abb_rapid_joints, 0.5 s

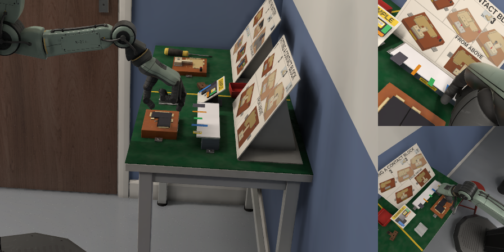R joints 15 -16 116 -2 -62 4, 461 -92 92, 1 0 -100, 95 -32 1, 41, tips 20 16 142, 20 99 148, 8 53 90, -14 48 79. Torso joints 787. Base. Camera -29 -1814 861, 29 86 -42, 96 -29 5
MoveAbsJ [15.4,-16.3,115.9,-2.2,-61.8,3.6], vmax, fine, tool0;
g_MoveTo 40.8;
Set_thumb [20.0,16.1,142.2];
Set_index [19.8,99.4,147.7];
Set_middle [7.9,52.6,89.5];
Set_ring [-13.8,48.2,79.3];
Set_torso [787.0];
Set_base [0.0,0.0,0.0];

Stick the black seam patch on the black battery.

g_MoveTo 24.9;
Set_thumb [22.2,29.1,128.1];
Set_index [20.9,91.0,135.7];
Set_middle [7.9,52.7,88.5];
Set_ring [-13.8,48.2,78.3];
